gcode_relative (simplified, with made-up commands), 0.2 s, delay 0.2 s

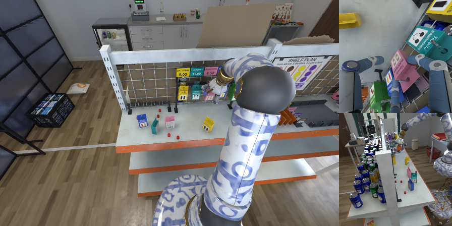R 599 -168 174, 41 -2 -91, 91 -3 41, 59, tips 0 -37 143, 33 18 143, -33 18 143. Base. Camera 19 142 682, 68 -8 -73, -11 -99 0

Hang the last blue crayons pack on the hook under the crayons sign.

G91 G1 X0.1 Y0.1 Z0.5 A0.0 B0.0 C0.0 S73.1
M100 (thumb) 0.0 -1.3 -0.1
